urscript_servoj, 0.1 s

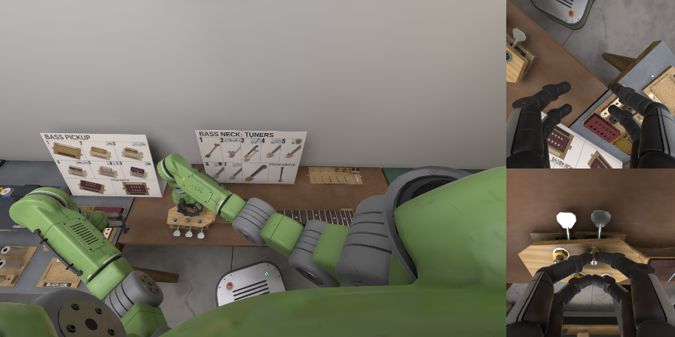R joints -40 16 39 42 143 129 -80, 422 147 67, -19 5 -98, -25 -97 0, 5, tips 18 -5 144, 18 17 145, -18 6 142, -18 -3 142. L joints 35 -26 74 64 123 145 20, 386 412 134, 0 0 -100, -39 92 0, 55, tips 19 36 147, 18 -36 147, -18 -36 147, -18 35 147. Torso joints 843. Base. Head -16 57. Camera 101 -17 796, 52 -15 -84, -28 -96 0
servoj([-0.7055, 0.2733, 0.6725, 0.7329, 2.5027, 2.2452, -1.3922]) # right
rq_move(244) # right
set_thumb([0.018, -0.005, 0.144]) # right
set_index([0.018, 0.017, 0.145]) # right
set_middle([-0.018, 0.006, 0.142]) # right
set_ring([-0.018, -0.003, 0.142]) # right
servoj([0.6133, -0.4579, 1.2837, 1.1145, 2.1398, 2.5269, 0.3549]) # left
rq_move(143) # left
set_thumb([0.019, 0.036, 0.147]) # left
set_index([0.018, -0.036, 0.147]) # left
set_middle([-0.018, -0.036, 0.147]) # left
set_ring([-0.018, 0.035, 0.147]) # left
set_torso([0.843])
set_base([0.000, 0.000, 0.0000])
set_head([-0.2794, 0.9951])

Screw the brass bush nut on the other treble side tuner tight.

servoj([-0.7051, 0.2722, 0.6718, 0.7359, 2.5065, 2.2430, -1.3890]) # right
rq_move(243) # right
set_thumb([0.018, -0.015, 0.146]) # right
set_index([0.018, 0.015, 0.145]) # right
set_middle([-0.018, 0.021, 0.145]) # right
set_ring([-0.018, -0.020, 0.145]) # right
servoj([0.6139, -0.4565, 1.2823, 1.1137, 2.1408, 2.5259, 0.3551]) # left
set_index([0.018, -0.035, 0.146]) # left
set_base([0.000, 0.000, 0.0001])
